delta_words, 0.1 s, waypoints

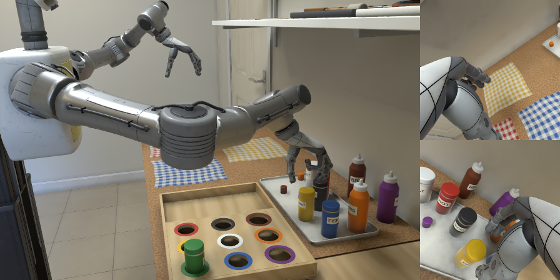R 250 428 926, -1 100 0, 100 1 9, 60, tips 12 13 134, 25 89 136, 7 89 136, -11 44 71. L -114 195 1426, 0 100 0, -97 0 -26, 104, tips 9 10 133, 25 -112 135, 7 -113 135, -11 -113 131. Base. Camera 568, -1 32 95, 100 4 0

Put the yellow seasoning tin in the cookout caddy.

R right 7 down 24 away 4 ccw 4 close 1t500501500i500499500m500499500r500500500 L near 1 B500500500
